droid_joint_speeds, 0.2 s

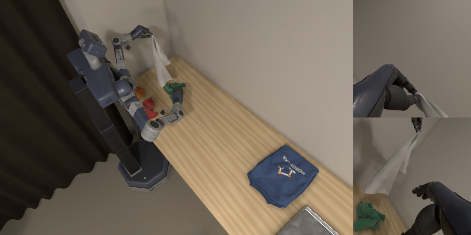R joints 89 85 -129 103 18 42 43, 410 -213 271, 41 58 -71, 41 58 71, 96, tips 15 -12 123, 21 106 124, 4 107 125, -13 107 121, -28 104 102. L joints -75 87 53 134 -31 -75 -61, 474 110 601, 81 -14 -57, -57 9 -82, 0, tips 16 -39 126, 16 -54 126, 7 -45 63, -10 -43 56, -22 -42 51. Torso joints 722. Base. Camera -107 -1221 1516, 26 55 -80, 81 -58 -13

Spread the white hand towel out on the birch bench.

[0.00, 0.00, 0.00, 0.00, 0.00, 0.00, 0.00, 0.01, 0.000, 0.000, 0.000, 0.000, 0.000, 0.000, 0.000, 0.000, 0.000, 0.000, 0.000, 0.000, 0.000, 0.000, 0.000, 0.00, 0.00, 0.00, 0.00, 0.00, 0.00, 0.00, 1.00, 0.000, 0.000, 0.000, 0.000, 0.000, 0.000, 0.000, 0.000, 0.000, 0.000, 0.000, 0.000, 0.000, 0.000, 0.000, 0.000, 0.000, 0.000, 0.00]
